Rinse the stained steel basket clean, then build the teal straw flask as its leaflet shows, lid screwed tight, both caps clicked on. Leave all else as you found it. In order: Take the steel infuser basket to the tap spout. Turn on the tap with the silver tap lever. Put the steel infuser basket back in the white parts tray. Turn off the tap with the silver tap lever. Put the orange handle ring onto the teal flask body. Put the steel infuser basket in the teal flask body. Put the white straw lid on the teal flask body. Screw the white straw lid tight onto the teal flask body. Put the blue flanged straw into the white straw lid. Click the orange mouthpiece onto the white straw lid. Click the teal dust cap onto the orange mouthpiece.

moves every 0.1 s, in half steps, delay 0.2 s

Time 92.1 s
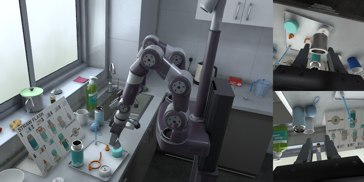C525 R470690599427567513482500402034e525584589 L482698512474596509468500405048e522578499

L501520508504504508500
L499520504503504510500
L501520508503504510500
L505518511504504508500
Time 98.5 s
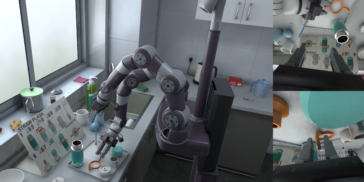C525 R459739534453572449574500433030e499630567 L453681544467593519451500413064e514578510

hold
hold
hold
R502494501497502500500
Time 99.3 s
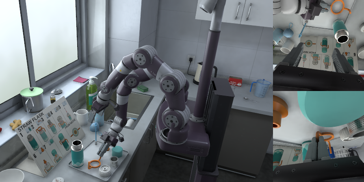C525 R460733535452570447570493429007e500625568 L453681544467593519451500413078e514578510

R521468518448532472500
R522470521448532469500
R523470522448530469500
R525468521448530469500
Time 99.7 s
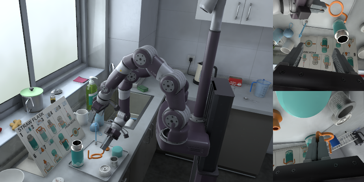C525 R464727539452561437550460423007e499624577 L453681544467593519451500413078e514578510

R525468521448528467500
R526470522446526465500
R525470523446522465500
R523468522446520465500
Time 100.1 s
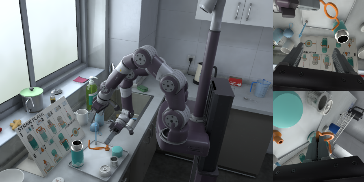C525 R469721543450546427520424438007e499626588 L453681544467593519451500413078e514578510

R523468522446520463500
R525468523446518463500 L504500501501498498500
R525468523446514463500 L515502503511488491500
R525466523446512463500 L526502509520476483500
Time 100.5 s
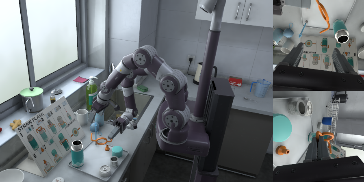C525 R474714549448530420488405472007e499630598 L453681544468593519451501413078e514578510

R525466523446512463500 L536504512527464473500
R525468523444510461500 L541506515532458464500
R525468523443506463500 L543504516532456459500
R524466525443504463500 L544504517529456457500
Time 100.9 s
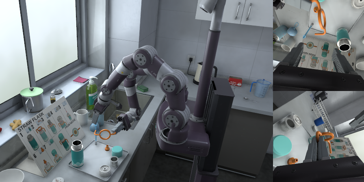C525 R480707555446510416457412517007e501634608 L460682547480593530477525406078e514579508

R526466526443500463500 L545504516526458454500
R526466526443498463500 L545504516523458452500
R526466526444496464500 L544504515519460450500
R524468525448496467500 L542504514515464452500
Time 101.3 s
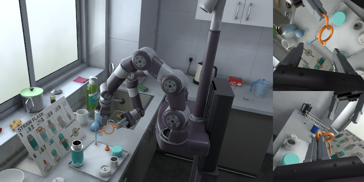C525 R485700561445490417436442549007e505640616 L469684551499590544519543412078e512580506

R519474519459496475500 L535502510510472460500
R513482512470496483500 L524500508507480470500
R508490506483496493500 L513500502
L506498499501498496500
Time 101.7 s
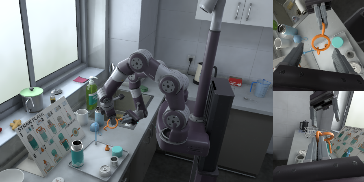C525 R489695565444476420425473560007e507643621 L476685553514584552550539423078e508583506

hold
hold
hold
hold
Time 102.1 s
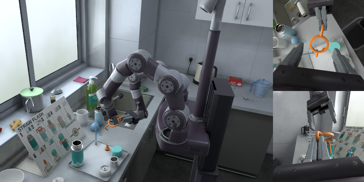C525 R489694565445474421424475560007e507644621 L477684554515584553552539424078e508583506

hold
L502500497
hold
hold
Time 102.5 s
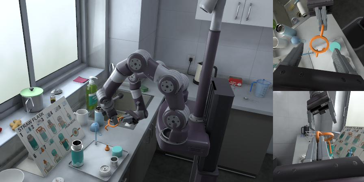C525 R489694565445474421424475560007e507644621 L477685553515584553552539424078e508583506

L501498498
hold
L502508501501502498500
L503526510504502495500
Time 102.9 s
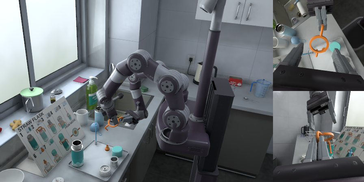C525 R489694565445474421424475560007e507644621 L477685553515584553552539424078e508583506

L504538515505504494500
L505540516504504495500
L507536515502502497500
L508528513
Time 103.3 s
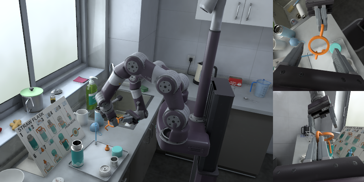C525 R489694565445474421424475560007e507644621 L477691556520582554552538423078e503589509

L507516510
L505506504
hold
hold
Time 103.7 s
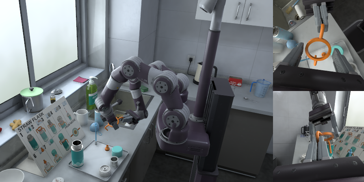C525 R489694565445474421424475560007e507644621 L478696559521581554551538423078e501593511

L501498498500500500460
L501498498500500500460
L501498498500500500460
L504498498500500500490
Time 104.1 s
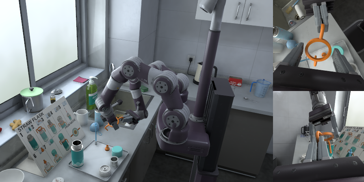C525 R489694565445474420424475560007e507644621 L478696559521581554551538423065e501593511

L504498498500500500490
L504498498500500500490
hold
hold
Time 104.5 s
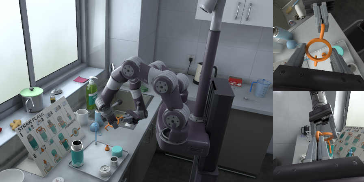C525 R489694565445474420424475560007e507644621 L478696559520581554552538423065e501592511

hold
hold
R501498498500502500527
hold
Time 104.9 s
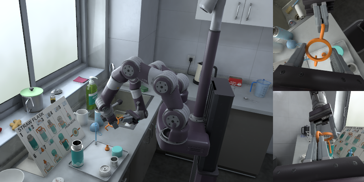C525 R489694565445474420424475560007e507644621 L478696559520581554552538423065e501592511

L501498498
hold
R511502513
R527510534
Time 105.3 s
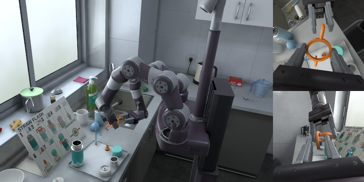C525 R489694565445474421425475561034e507644621 L478696559521581554552538423065e501592511

R528514550508502493500
R510510554516510482500
R486502549526520472500 L485500487497506508500
R465498541534530463500 L456500465491516523500
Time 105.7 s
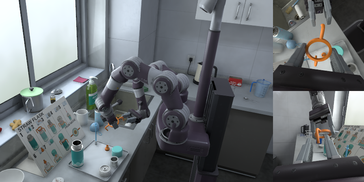C525 R493697574442479421425476562034e516642633 L478696559521581554552538423065e501592511

R453494537538536458500 L430500446485524534500
R453492537536540457500 L414498437477530538500
R455490541535544459500 L411500435471536536500
R458490544533546462500 L411498435469540532500
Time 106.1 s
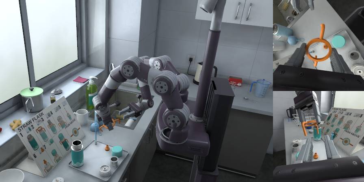C525 R484696585422521441437479575034e518618630 L464697550511590543529538412065e499592508

R462490542531546468500 L412498433468542526500
R464488538529544474500 L411496432467544521500
R466486537528544478500 L414498435467546515500
R467486538529544481500 L418500435467546511500
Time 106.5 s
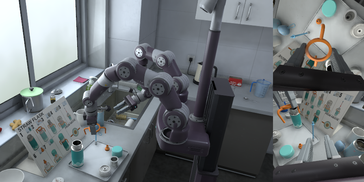C525 R475694594417551476459474588034e515598613 L445696536503598520493520402065e493595507

R472486534526542484500 L436512448472538507500
R478486526520534490500 L465532470484520505500
R485488517514524495500 L488542489493508502500
L500542497
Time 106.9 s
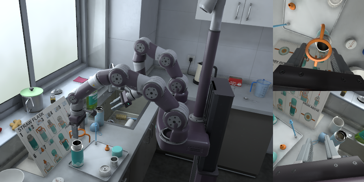C525 R469692601421561507480463591034e515588595 L432698526501600502468502405065e486604508

R499498502503502500500 L503530500
hold
L503502500
hold
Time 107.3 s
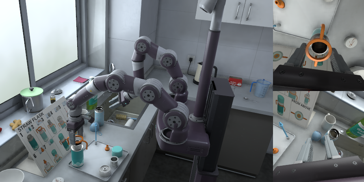C525 R468691602423562516486460590034e514587593 L431706525500600500466500406065e485609508

L503498500
hold
hold
L502496501
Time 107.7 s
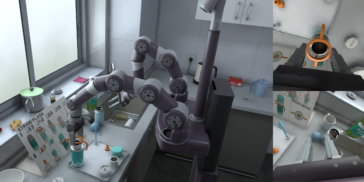C525 R468691602423562516486459590034e514587593 L431706525500600500466500406065e485609508

hold
hold
L503498500
hold
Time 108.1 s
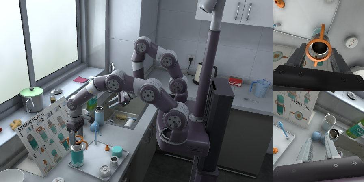C525 R468691602423562516486459590034e514587593 L431706525500600500466500406065e485609509

hold
L501498496
L500498493
L500498493
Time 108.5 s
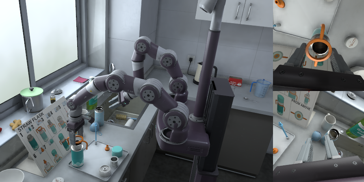C525 R468691602423562516486459590034e514587593 L431706525500600500466500406065e485609508

hold
hold
L503498500
L503500500
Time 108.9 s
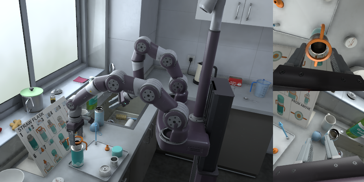C525 R468691602423562516486459590034e514587593 L430706524500600500466500406065e485609508

L503504500
L503506500
L503508500
L501508498
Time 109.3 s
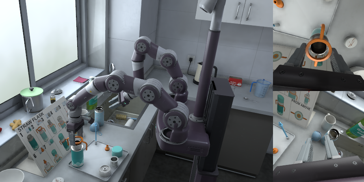C525 R468691602423562516486459590034e514587593 L431707524500600500466500406065e484609508

L501508498
L503508500
L503510500
L503510500
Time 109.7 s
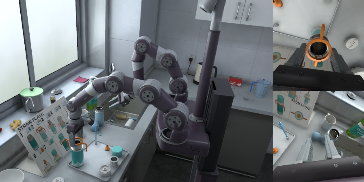C525 R468691602423562516486459590034e514587593 L431709524500600500466500406065e484611508

L503508500
L503508500
L503508500
L501508498
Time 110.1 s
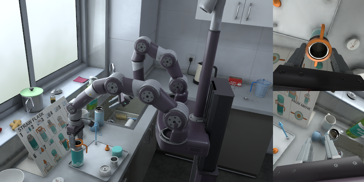C525 R468691602423562516486459590034e514587593 L431712524500600500466500406065e483613508

L501510498
L503510500
L503508500
L503508500
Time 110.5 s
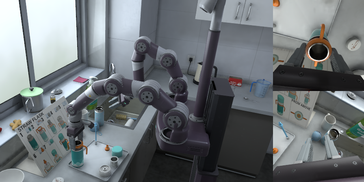C525 R468691602423562516486459590034e514587593 L431714524500600500466500406065e483614509

L501508498
L501508498
L503508500
L503498500
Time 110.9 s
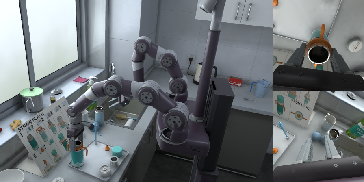C525 R468691602423562516486459590034e514587593 L430716524500600500466500406065e482616509

hold
hold
hold
hold
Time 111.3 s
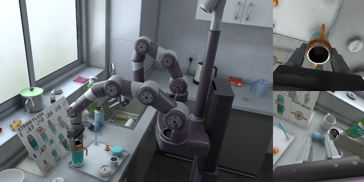C525 R467691602423562516486459590034e514587593 L430716524500600500466500406065e482616509

hold
L503498500500500500515
hold
hold
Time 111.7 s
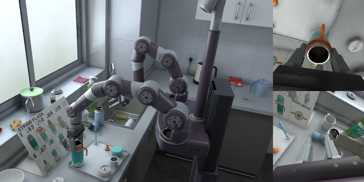C525 R468691602423562516486459590034e514587593 L430716524500600500466500406067e482616509

hold
hold
L503478500
L503450500499498502500
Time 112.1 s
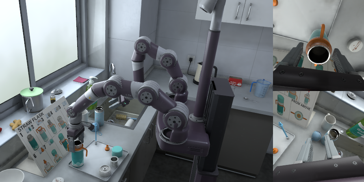C525 R468691602423562516486459590034e514587593 L431716524500600500466500406080e482616509

L513436499499490502500
L533438499500476500500
L556468501501470498500
L580510502501470498500
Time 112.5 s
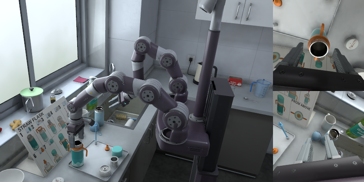C525 R467691602423562516486459590034e514587593 L432706524499600500472500404080e487605508

L593538501498472499500
L596544501498474499500
L595544502500474500500
L596544501500474500500
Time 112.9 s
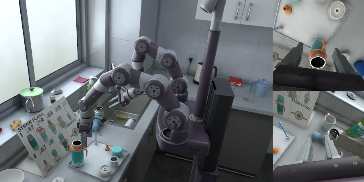C525 R468691602423562516486459590034e514587593 L450710525500600500494500400080e493599510

L598542502501476498500
L598542502501478498500
L584536500500482500500
L564528500500486500500
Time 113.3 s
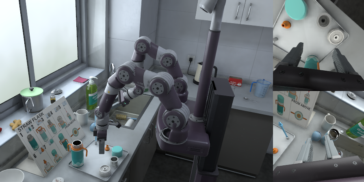C525 R468691602423562516486459590034e514587593 L473721525500600500515500401080e498600514

L540516500
L516506499501498498500
hold
hold
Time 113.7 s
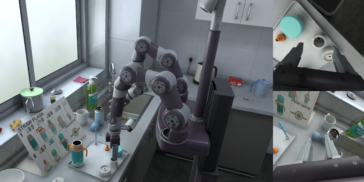C525 R468691602423562516486460590034e514587593 L482725525499600500521500402080e500601516

L503498500
hold
L503502500500500500484
L504520498
